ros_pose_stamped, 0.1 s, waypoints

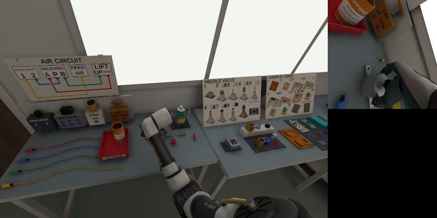R 553 -349 58, 1 -41 -91, 100 2 0, 66, tips 15 4 125, 24 83 126, 6 85 125, -10 40 66, -21 39 60. Base. Head -33 35. Camera 96 -51 624, 65 -44 -62, -54 -84 3
pose: {position: {x: 0.5532, y: -0.3486, z: 0.0583}, orientation: {x: 0.684, y: 0.699, z: -0.144, w: 0.149}}
gripper: {position: 0.0657}
thumb: {thumb_x: 0.0148, thumb_y: 0.0037, thumb_z: 0.1246}
index: {index_x: 0.0236, index_y: 0.0835, index_z: 0.1257}
middle: {middle_x: 0.0064, middle_y: 0.0853, middle_z: 0.1252}
ring: {ring_x: -0.0098, ring_y: 0.0401, ring_z: 0.0662}
little: {little_x: -0.0214, little_y: 0.0390, little_z: 0.0599}
base: {forward: 0.0000, left: 0.0000, turn_left: 0.000}
head: {pan: -0.574, tilt: 0.613}

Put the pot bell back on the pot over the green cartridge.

pose: {position: {x: 0.5532, y: -0.3486, z: 0.0603}, orientation: {x: 0.684, y: 0.699, z: -0.144, w: 0.149}}
gripper: {position: 0.0472}
thumb: {thumb_x: 0.0168, thumb_y: 0.0347, thumb_z: 0.1216}
index: {index_x: 0.0226, index_y: 0.0705, index_z: 0.1238}
middle: {middle_x: 0.0064, middle_y: 0.0713, middle_z: 0.1222}
ring: {ring_x: -0.0098, ring_y: 0.0401, ring_z: 0.0633}
little: {little_x: -0.0213, little_y: 0.0390, little_z: 0.0570}
base: {forward: 0.0000, left: 0.0000, turn_left: -0.001}
head: {pan: -0.563, tilt: 0.602}
